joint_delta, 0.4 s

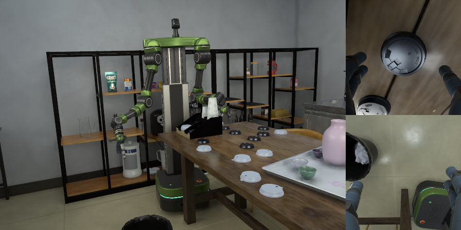R joints 47 16 61 40 -62 103, 464 -544 693, 0 0 -100, -97 -26 0, 126, tips 0 -74 145, 12 73 147, -12 73 147. L joints 14 -23 122 -40 -105 -87, 274 340 814, 0 0 -100, -44 90 0, 115, tips 0 67 146, 12 -65 147, -12 -65 147. Torso joints 639. Base. Camera 2313 -525 1276, -97 20 -17, 21 98 -5

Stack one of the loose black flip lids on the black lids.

Rt500500500i500501500m500500500 L498499448508541537467t500483500i500519500m500517500 B500500500
